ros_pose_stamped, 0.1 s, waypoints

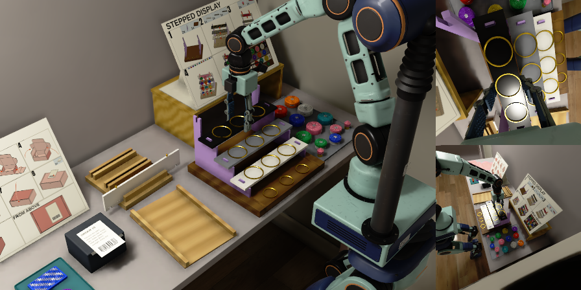R 507 10 157, 0 0 -100, -100 0 0, 60. Base. Camera -510 1113 1206, 56 -56 -61, -71 -70 -1
pose: {position: {x: 0.5068, y: 0.0099, z: 0.1569}, orientation: {x: -0.709, y: 0.705, z: 0.002, w: 0.000}}
gripper: {position: 0.0596}
base: {forward: 0.0000, left: 0.0000, turn_left: 0.000}

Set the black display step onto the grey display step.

gripper: {position: 0.0698}
base: {forward: -0.0003, left: -0.0002, turn_left: 0.000}
